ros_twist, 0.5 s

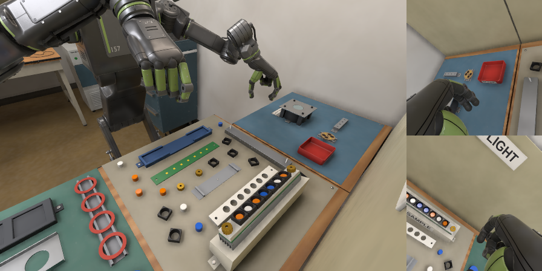R 569 -114 347, 0 0 -100, 100 0 0, 27, tips 16 18 107, 16 76 108, 6 43 74, -10 40 65, -21 39 59. L 525 294 213, 0 -1 -100, -73 -68 0, 54, tips 15 -13 124, 24 -81 125, 6 -81 125, -10 -40 66, -21 -39 59. Base. Camera 870 -289 520, -60 52 -61, 65 76 1

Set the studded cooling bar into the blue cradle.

right_twist: {linear: {x: 0.000, y: -0.001, z: 0.000}, angular: {x: 0.00, y: 0.00, z: 0.00}}
right_gripper: {position: 0.028}
right_thumb: {thumb_x: 0.000, thumb_y: 0.000, thumb_z: 0.000}
right_index: {index_x: 0.000, index_y: 0.000, index_z: 0.000}
right_middle: {middle_x: 0.000, middle_y: 0.000, middle_z: 0.000}
right_ring: {ring_x: 0.000, ring_y: 0.000, ring_z: 0.000}
right_little: {little_x: 0.000, little_y: 0.000, little_z: 0.000}
left_twist: {linear: {x: 0.022, y: -0.022, z: -0.100}, angular: {x: 0.01, y: 0.01, z: 0.70}}
left_gripper: {position: 0.054}
left_thumb: {thumb_x: 0.000, thumb_y: 0.000, thumb_z: 0.000}
left_index: {index_x: 0.000, index_y: 0.000, index_z: 0.000}
left_middle: {middle_x: 0.000, middle_y: 0.000, middle_z: 0.000}
left_ring: {ring_x: 0.000, ring_y: 0.000, ring_z: 0.000}
left_little: {little_x: 0.000, little_y: 0.000, little_z: 0.000}
cmd_vel: {linear: {x: 0.000, y: 0.000}, angular: {z: 0.000}}
